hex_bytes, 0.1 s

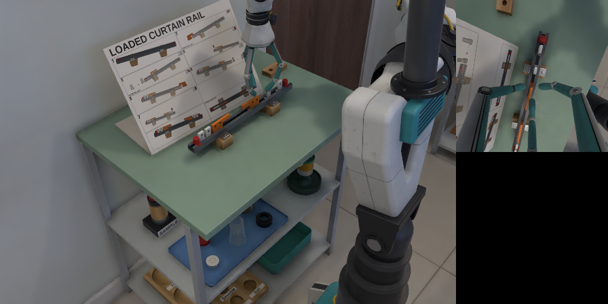R 52 765 1140, 0 100 0, 48 0 -88, 34, tips 0 -23 199, 20 12 199, -20 12 199. Camera 864, -3 66 75, 100 4 0

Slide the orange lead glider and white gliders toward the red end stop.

7CB80383C7FD805768CE2800800800800800800800800800
